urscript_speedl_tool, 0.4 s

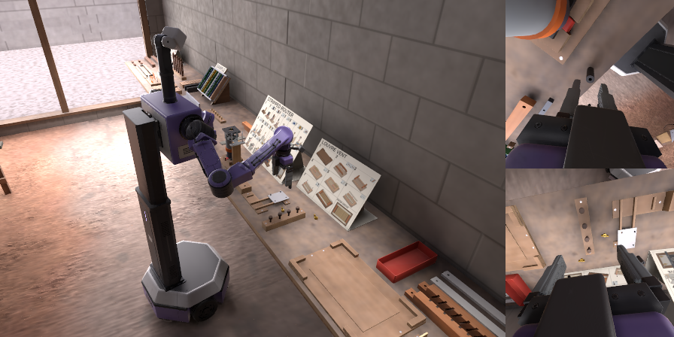R 122 879 1346, 0 100 0, -48 0 88, 94. L -268 1038 1893, 0 100 0, -54 0 -84, 34. Base. Camera 1131, 0 52 85, 100 1 0

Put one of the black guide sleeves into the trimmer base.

speedl(in_tool([0.000, 0.000, 0.000, 0.00, 0.00, 0.00]), a=5) # right
rq_move(1) # right
speedl(in_tool([0.004, 0.002, 0.070, 0.00, 0.00, 0.00]), a=5) # left
rq_move(163) # left
set_base([0.000, 0.000, 0.000])
